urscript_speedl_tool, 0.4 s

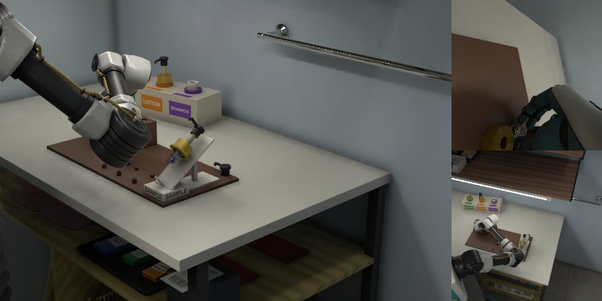R -297 636 1836, 12 89 44, -97 1 26, 17, tips 15 30 124, 24 63 125, 6 62 125, -10 40 66, -22 39 59. Base. Camera 1469, 0 35 94, 100 0 0

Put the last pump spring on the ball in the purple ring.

speedl(in_tool([0.000, 0.000, 0.000, 0.00, 0.00, 0.00]), a=5)
rq_move(255)
set_thumb([0.000, 0.006, -0.002])
set_index([0.000, -0.010, 0.001])
set_middle([0.000, -0.013, 0.000])
set_ring([0.000, 0.000, 0.000])
set_little([0.000, 0.000, 0.000])
set_base([0.000, 0.000, 0.000])
